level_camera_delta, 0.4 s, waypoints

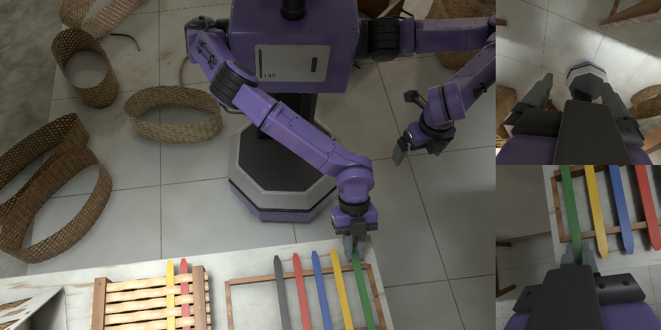R 203 1007 305, 6 82 -57, -99 0 -11, 17. L 372 936 530, 0 100 0, -97 0 -24, 94. Base. Camera 1835, -4 88 48, 100 5 0

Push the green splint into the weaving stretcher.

R460444527500500500483 L500500500 B500500500
